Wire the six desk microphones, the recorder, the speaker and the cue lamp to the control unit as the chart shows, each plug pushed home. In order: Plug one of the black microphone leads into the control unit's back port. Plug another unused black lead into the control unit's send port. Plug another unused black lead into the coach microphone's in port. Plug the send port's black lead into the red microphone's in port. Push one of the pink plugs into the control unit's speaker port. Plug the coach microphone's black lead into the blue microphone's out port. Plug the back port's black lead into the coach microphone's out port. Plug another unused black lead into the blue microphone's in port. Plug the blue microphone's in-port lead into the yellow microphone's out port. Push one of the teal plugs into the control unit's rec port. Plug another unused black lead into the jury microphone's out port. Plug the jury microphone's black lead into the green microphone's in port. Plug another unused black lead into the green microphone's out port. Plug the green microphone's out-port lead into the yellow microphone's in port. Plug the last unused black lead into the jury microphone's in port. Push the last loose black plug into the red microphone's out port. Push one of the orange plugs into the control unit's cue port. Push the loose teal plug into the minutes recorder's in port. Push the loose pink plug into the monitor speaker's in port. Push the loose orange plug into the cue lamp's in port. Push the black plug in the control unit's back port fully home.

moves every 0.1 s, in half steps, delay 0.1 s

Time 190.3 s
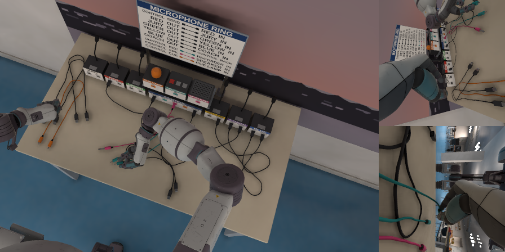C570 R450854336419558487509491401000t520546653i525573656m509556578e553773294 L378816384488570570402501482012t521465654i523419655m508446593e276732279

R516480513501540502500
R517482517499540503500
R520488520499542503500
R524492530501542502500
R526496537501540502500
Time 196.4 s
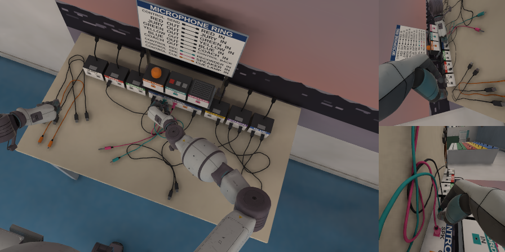C570 R493858407523555580407490534000t520547653i524572656m509556579e570776278 L378815384488570570402501482012t521465654i523419655m508446593e276732279

hold
R508502516
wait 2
R507502512t504529488i506469486m500500499
R505502507t504526490i505472488
R501502502t504524491i505474489e501494504
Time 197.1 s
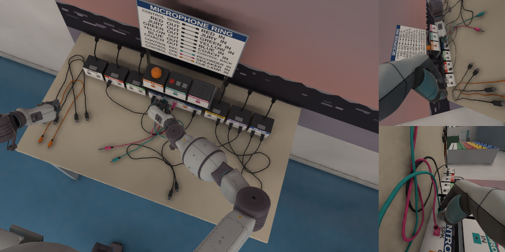C570 R493858407523555580407490534000t520546653i525572656m509556578e570776278 L378815384488570570402501482012t521465654i523419655m508446593e276732279

R499502498t504522492i504475490e501492504
R499502496t503521493i501476491e501496502
Rt503520493i500477491e499500498
Rt504517494i501480492
Rt504511497i502486496
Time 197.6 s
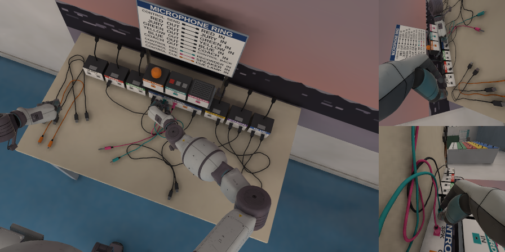C570 R493858407524555580407490534000t519546653i524572656m509556578e570775278 L378816384488570570402501482012t521465654i523419655m508446593e276732279

Rt504511497i502487496
Rt505516495i503483494m500500501
Rt505517495i503482494
Rt505519494i503480493 Le500494504
Rt505518494i503481493
